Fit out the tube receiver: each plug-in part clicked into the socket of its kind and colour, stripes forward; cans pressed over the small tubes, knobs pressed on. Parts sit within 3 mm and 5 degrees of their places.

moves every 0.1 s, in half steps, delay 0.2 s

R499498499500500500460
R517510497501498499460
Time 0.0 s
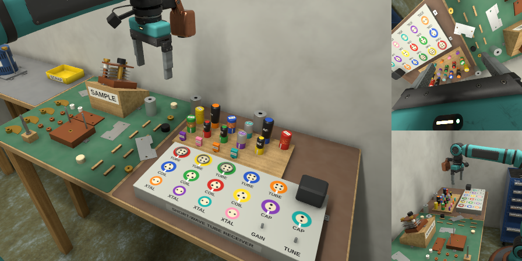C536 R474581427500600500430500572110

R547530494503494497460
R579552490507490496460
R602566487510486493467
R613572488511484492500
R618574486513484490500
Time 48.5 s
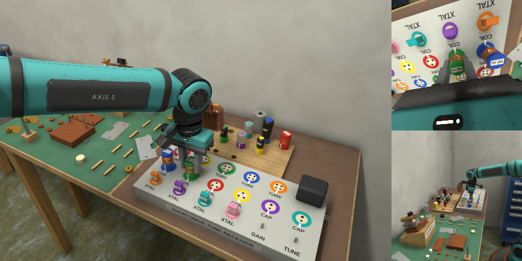C536 R498634389500600500412500548030

R499494499500500500515
hold
hold
R497498500
hold
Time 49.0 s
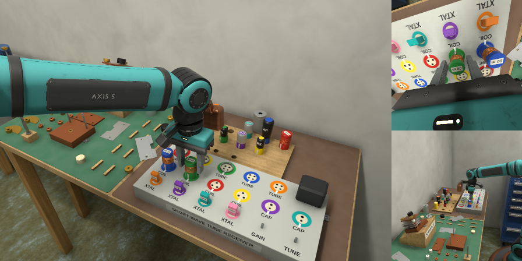C536 R498633389500600500412500548045

hold
R499460499500504500500
R504426501500506500500
R534410518500514500500
R567422535500518500500
R602452554500522500500
R619478563500524500500
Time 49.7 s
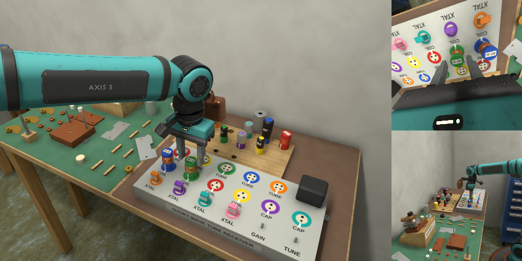C536 R500623390500600500415500552045

R628494566500524500500
R629502567500524500500
R630504569500524500500
R629506567500524500500
R629506567501524499500
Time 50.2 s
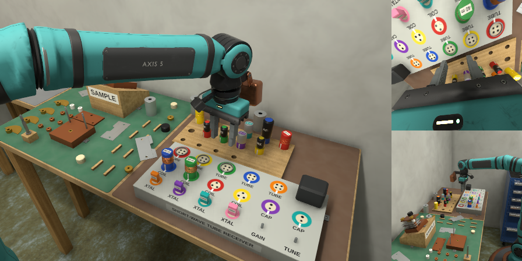C536 R525619403500600500425500566045

R629506567501524499500
R628506569501526499500
R628506569501526499500
R628510569500524500500
R621516564500522500500
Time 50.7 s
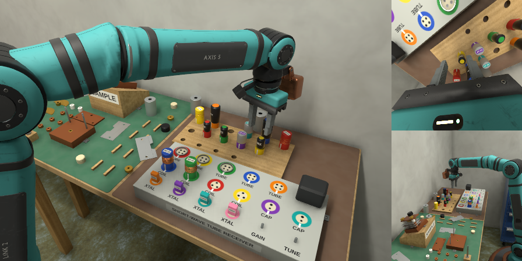C536 R552621417500600500438500578045

R591536548500518500500
R553552529
R520548512500506497500
R504534504
R499516501
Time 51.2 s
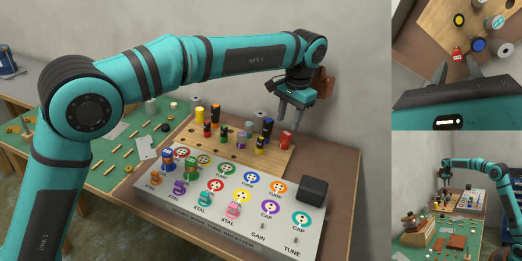C536 R572627427499600500448499586045

hold
hold
hold
hold
hold
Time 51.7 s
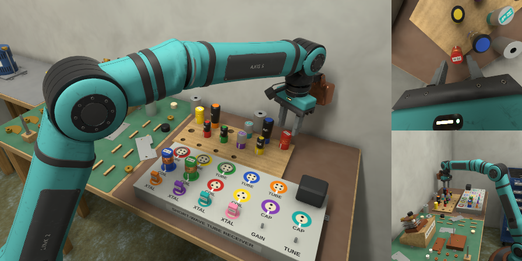C536 R572631428500600500449500586045

hold
hold
R497496500
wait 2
R497522500
R497546500500502500500
R497562500
R499556501500504500500
R497536500
R497518500
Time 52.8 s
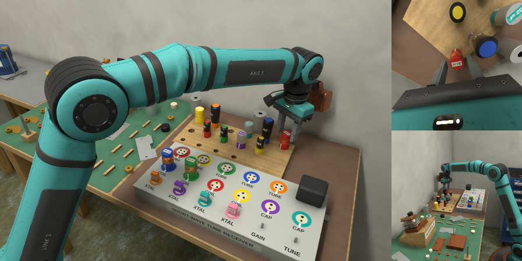C536 R572639428500600500450500587045

hold
hold
hold
R499498499500500500460
R499496499500500500460
R497496500500500500460
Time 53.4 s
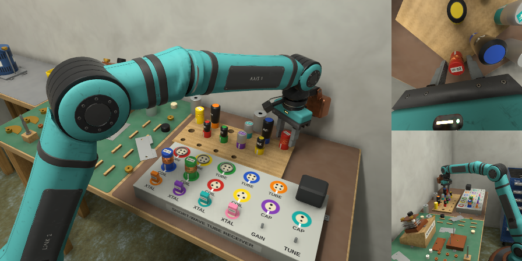C536 R572642428500600500451500587041

R497496500500500500490
R497496500500500500490
R497496500500500500490
hold
R499498501
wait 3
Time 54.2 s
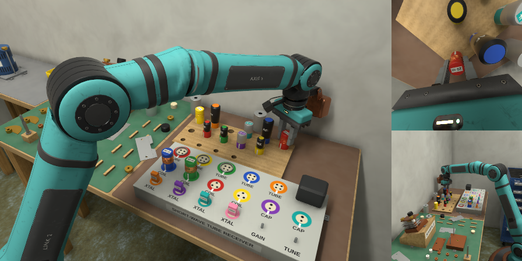C536 R572642428500600500451500587030

hold
R489470483501496499500
R477444464501494499500
R453430440501486499500
R428432417496480501500
R412452415497474500500
R401466415499472501500
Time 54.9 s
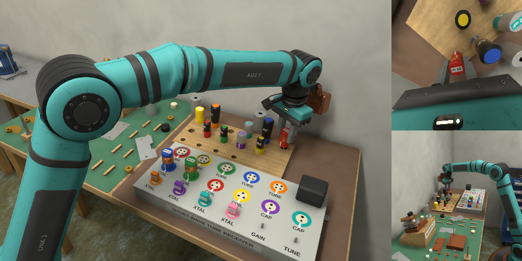C536 R568634422500600501447499585030

R394474416499472501500
R391480419500472500500
R390482420500472500500
R390484420500472500500
R388482419499470501500
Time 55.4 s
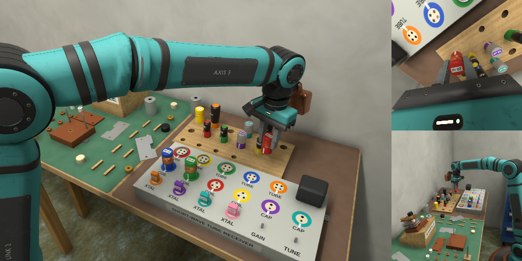C536 R548628405500600500431500572030

R388484419499470501500
R388486419500472500500
R392492423500474500500
R406502432500478500500
R426514446499482501500
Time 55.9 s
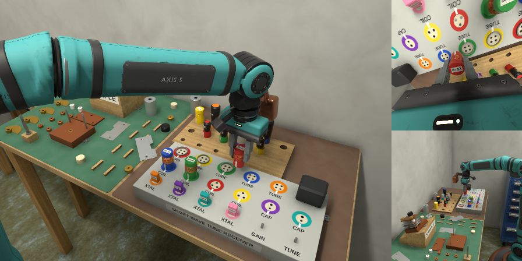C536 R526626388500600500418500557030

R454520467
R476518484
R493510496500498500500
R499504499
hold
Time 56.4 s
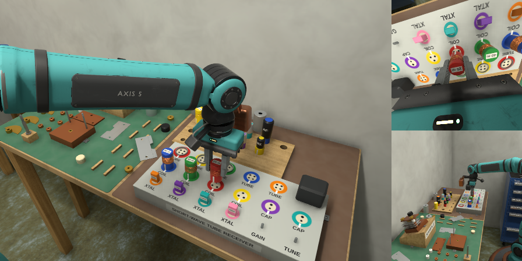C536 R514629380499600500412500548030

hold
hold
R497502500
R497508500497500500500
R497516500
R497524500
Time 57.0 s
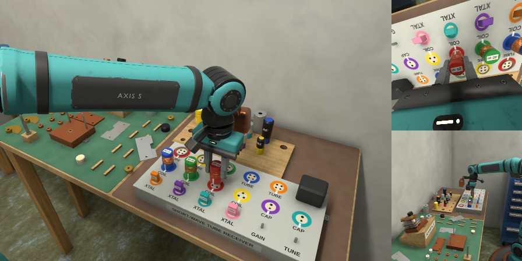C536 R514629380500600500412500548030

R499536499
R497546500
R497546500
R497538500
R497518500
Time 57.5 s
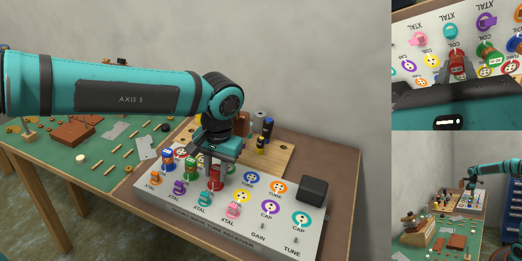C536 R514633380501600499412501548030

R497496500
R497492500501500501500
hold
hold
hold
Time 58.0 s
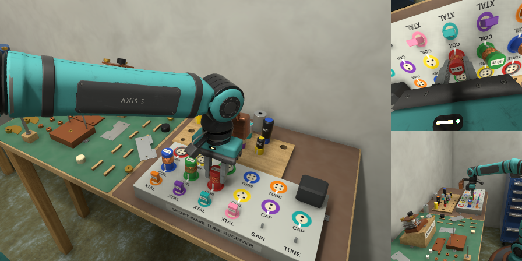C536 R514634380500600498412501548030

R497492500503500500515
hold
hold
hold
hold
hold
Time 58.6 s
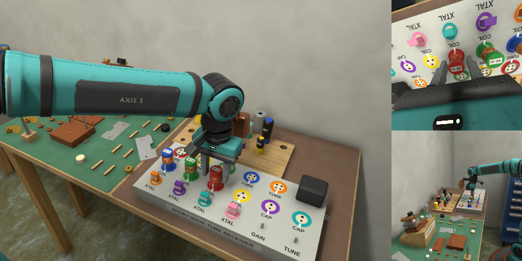C536 R514633380500600499412500548045

hold
R499462499500502500500
R497428506500504500500
R494412537500510500500
R489424575500514500500
R486456609500518500500
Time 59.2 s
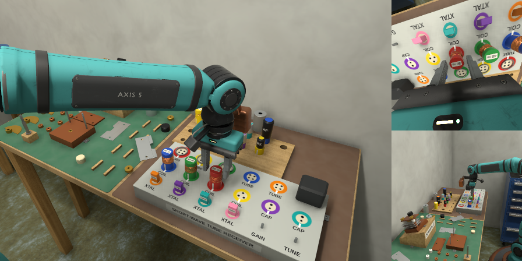C536 R514625381500600500414500550045

R484480630500520500500
R481498638500520500500
R481506641501520499500
R481512641501520499500
R481512641503520500500
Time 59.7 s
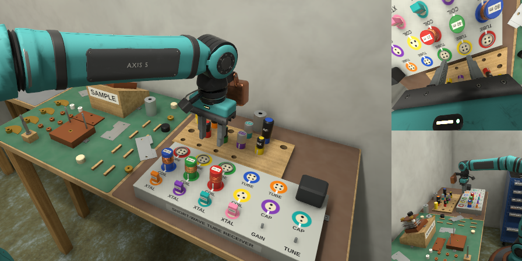C536 R511620409500600499422501563045

R482512643503520500500
R482510643501520501500
R482510643503522500500
R481512641501522501500
R481516641503520500500
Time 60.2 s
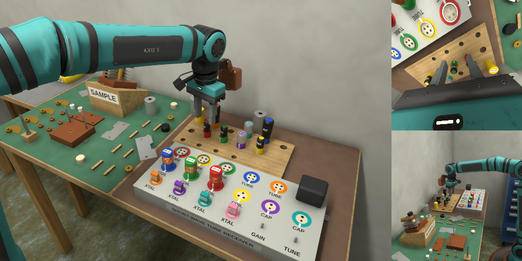C536 R508623435500600499431500572045

R481518635501520499500
R485526617501516499500
R487530590501512499500
R492530555501508501500
R495522524
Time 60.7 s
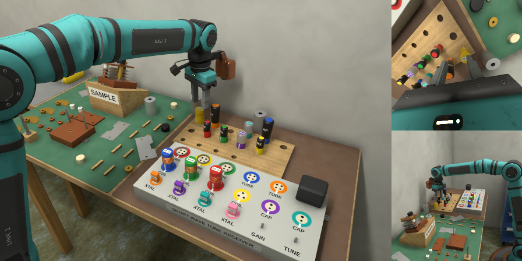C536 R504627462501600500441501581045

R498512507
hold
hold
hold
hold
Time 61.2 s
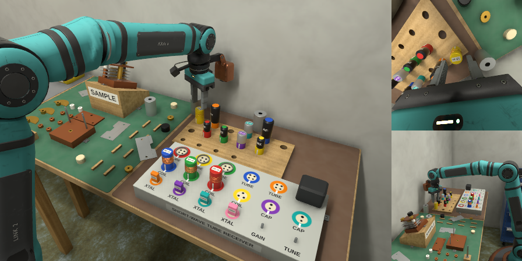C536 R504631465500600500442500582045

hold
hold
R500498497
R501498496
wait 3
R501522496
R504546496
R504562496
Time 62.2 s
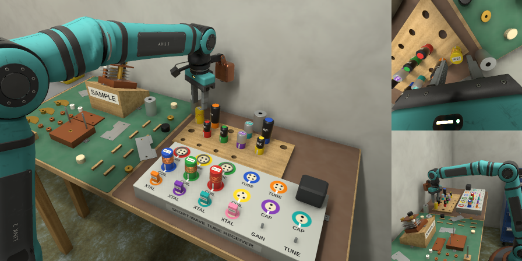C536 R504631465500600500442500582045

R501558499
R499538499
hold
hold
R499498496
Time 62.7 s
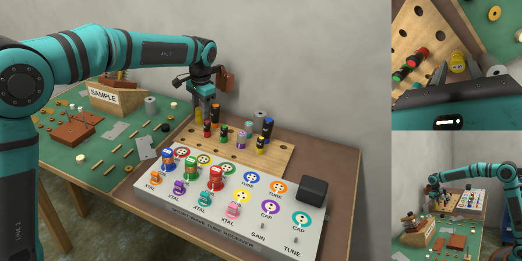C536 R505641465500600500442500582045

hold
hold
R499498499500500500460
R499498499500500500460
R499498499500500500469
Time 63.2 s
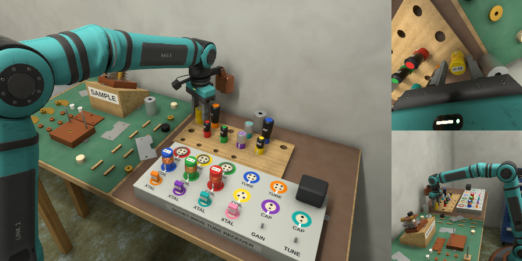C536 R505642465500600500442500582041

hold
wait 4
R500464497
R500428497501498499500
R503394486501492499500
R508386470501488499500
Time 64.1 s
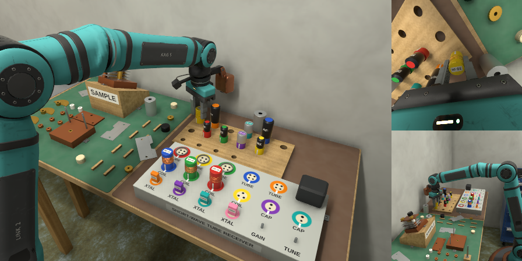C536 R505638464500600500442500582030

R517406437500484500500
R526434406500484500500
R530464382500484500500
R535486372500484500500
R535498369497484500500
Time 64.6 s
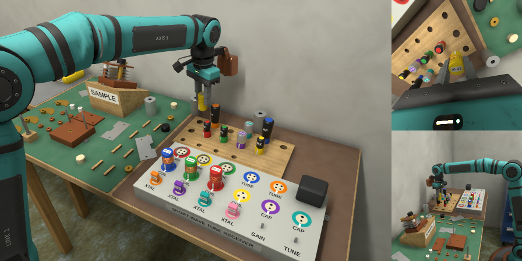C536 R508621452500600501434499575030

R536502368497482500500
R536504368499482499500
R535504366500484500500
R535504366500484500500
R533504368499484499500
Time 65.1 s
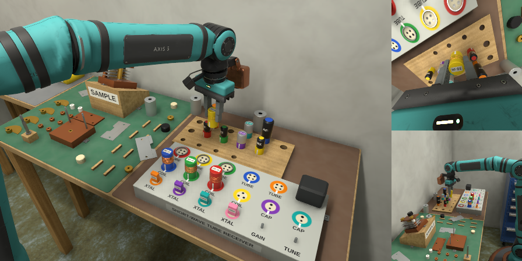C536 R516621425500600501426499567030

R535504369499482499500
R535504369499484499500
R535504369499484499500
R535504369499484499500
R535506369499482499500
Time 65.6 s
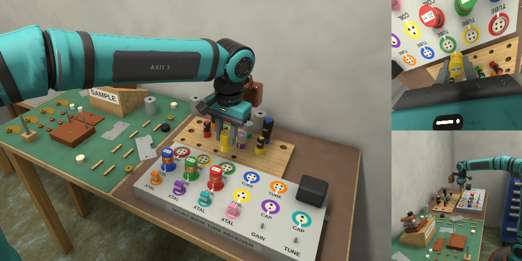C536 R523623398500600501418499558030

R533512373499484499500
R527520390497486500500
R521526415497490500500
R512526449
R505522476500496500500
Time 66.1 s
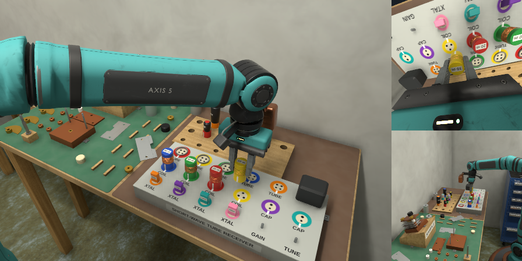C536 R530626374500600500413500549030

hold
hold
hold
hold
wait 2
R496498501
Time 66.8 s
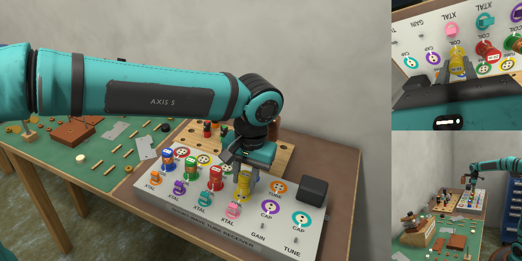C536 R531629371500600500412500547030

hold
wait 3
R497502500
R497508500497500500500
R497516500
R497524500
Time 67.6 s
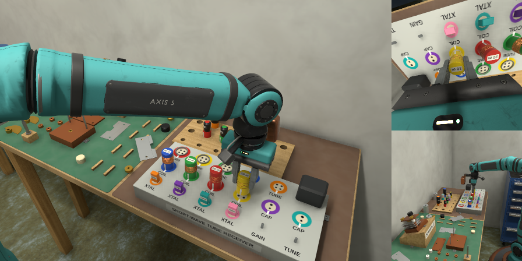C536 R530630371500600500412500547030

R497536500
R497546500
R497544500
R497536500
R497514500
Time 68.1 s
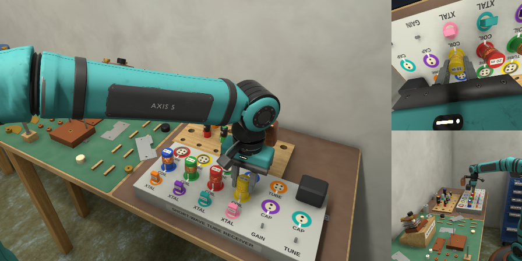C536 R530634371500600499412500547030

R497498500
R497494500
R497492500
hold
hold
R497492500500500500513
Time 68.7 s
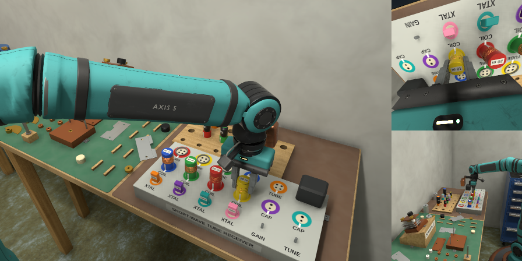C536 R530634371500600499412500547030

hold
hold
hold
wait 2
R497464500
R499430504
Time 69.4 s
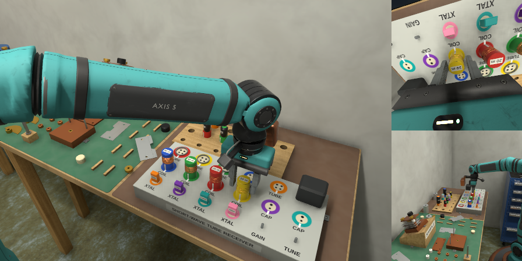C536 R530633371499600499412500547043

R502412534501502499500
R506424572500504500500
R511452606500504500500
R515478628500504500500
R515496636501504499500
